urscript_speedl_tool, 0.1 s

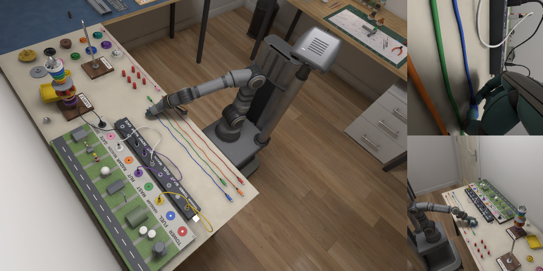R -123 985 750, -42 75 51, -77 0 -64, 2, tips 15 29 89, 15 50 91, 5 37 55. Base. Camera 987, 11 84 53, 99 -13 0

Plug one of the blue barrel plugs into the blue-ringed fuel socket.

speedl(in_tool([-0.053, 0.023, -0.144, -0.04, 0.35, 0.17]), a=5)
rq_move(255)
set_thumb([0.002, 0.010, 0.001])
set_index([0.000, -0.012, 0.002])
set_middle([0.000, 0.000, 0.000])
set_base([0.000, 0.000, 0.00])
